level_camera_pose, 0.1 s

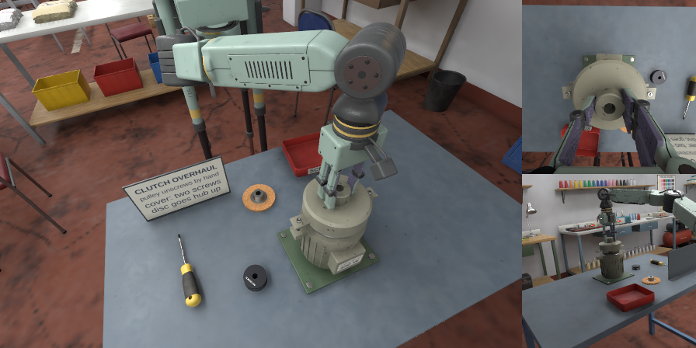R 119 391 304, 0 100 0, -93 0 -37, 42. Base. Camera 628, -6 74 67, 100 8 0
R530598326500600500407500463042 B500500500

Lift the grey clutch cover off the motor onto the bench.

R530589326500600500407500463033
